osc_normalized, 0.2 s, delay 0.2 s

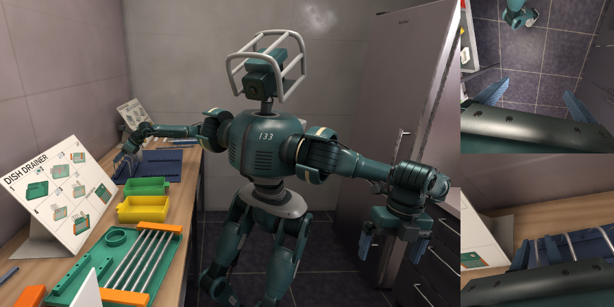R 235 -692 120, 51 -50 -70, -69 -72 1, 30. L 197 460 172, 0 0 -100, -57 82 0, 110. Base. Camera 818 452 604, -74 -57 -35, -62 79 3

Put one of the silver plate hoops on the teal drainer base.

[0.005, -0.002, -0.086, -0.010, 0.001, 0.000, 0.45, 0.000, 0.000, 0.000, 0.000, 0.000, 0.000, -1.00, 0.000, 0.000, 0.000]
